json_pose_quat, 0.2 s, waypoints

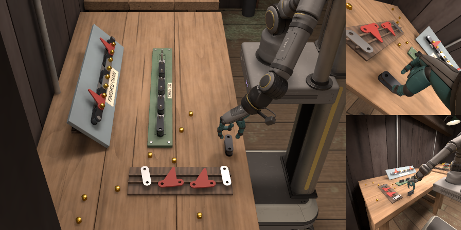R 268 392 55, 0 -1 -100, 100 -2 0, 22, tips 13 15 104, 13 63 105, 5 36 62. Base. Camera 448 1321 984, 0 -74 -67, -100 0 0
{"arm": {"position": [0.268, 0.392, 0.055], "rotation": [0.001, 0.715, 0.700, -0.003], "gripper": 0.022, "thumb": [0.013, 0.015, 0.104], "index": [0.013, 0.063, 0.105], "middle": [0.005, 0.036, 0.062]}, "base": [0.000, 0.000, 0.000]}

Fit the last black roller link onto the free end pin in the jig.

{"arm": {"position": [0.267, 0.392, 0.048], "thumb": [0.013, 0.016, 0.104], "index": [0.013, 0.064, 0.105], "middle": [0.005, 0.037, 0.062]}}
